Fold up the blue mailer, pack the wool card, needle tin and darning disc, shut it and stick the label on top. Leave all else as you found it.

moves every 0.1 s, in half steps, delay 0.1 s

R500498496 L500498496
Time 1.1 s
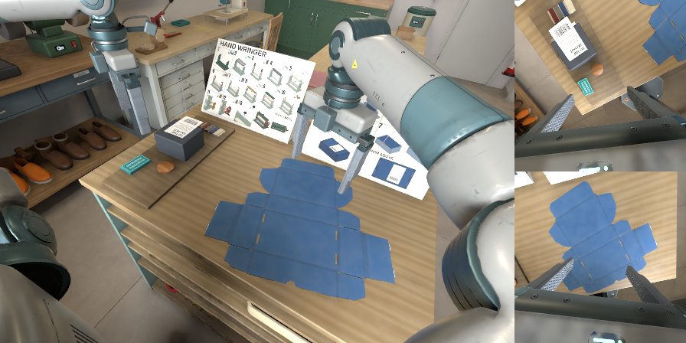C543 R542592350500600500562500422128e555538266 L429588388500600500562500422128e349531362

R500494496 L500494496
R500484496e498488504 L500484498e502486504
R500468496e498472504 L500468498e502470504
R498450496e498456504 L500450498e502454502
R500438496e494448504 L498438496e504444500
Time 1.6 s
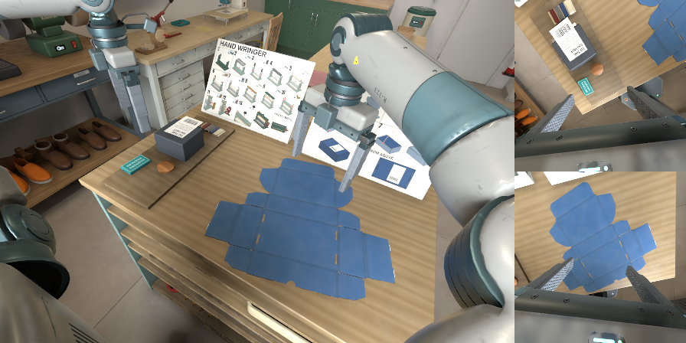C543 R542590350500600500562500422128e555536266 L429586388500600500562499422128e349529362

R500434496e494446506 L498434496e504442500
R500436498e494446506 L500434496e504442500
R498440498e496448506 L500440496e504444502
R500444498e496448504 L500444496e504444502
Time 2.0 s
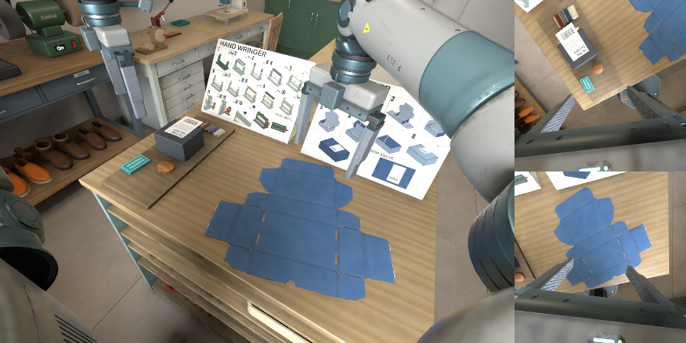C543 R542580350500600500562500422128e554527266 L429575388500600500562500422128e349520362

R500446496e498450504 L500446496e502446504
R500444496e498448504 L500444496e502446504
R500444496e498448504 L500444496e502446504
R500444496e498448504 L500444496e502446504
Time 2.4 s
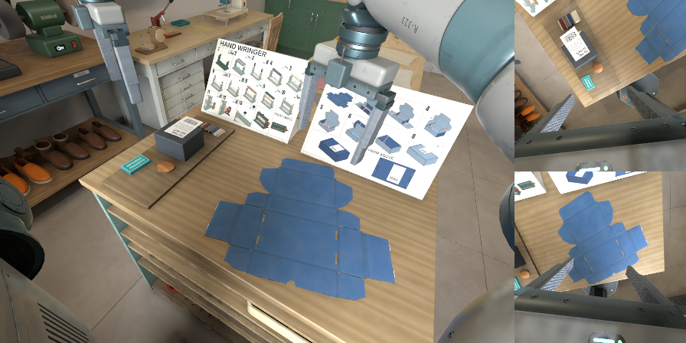C543 R542571350500600500562500422128e554518266 L429566388500600500562500422128e349510362

R500444496e498448504 L500442498e504446504
R500448496e498450504 L500448498e502448504
R500460496e502458504 L500458498e500454506
R500476496 L500476496
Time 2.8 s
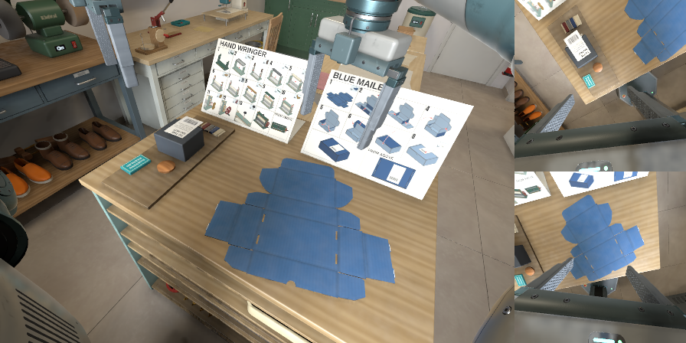C543 R542561350500600500562500422128e554509266 L429557388500600500562500422128e349501362

hold
hold
hold
hold
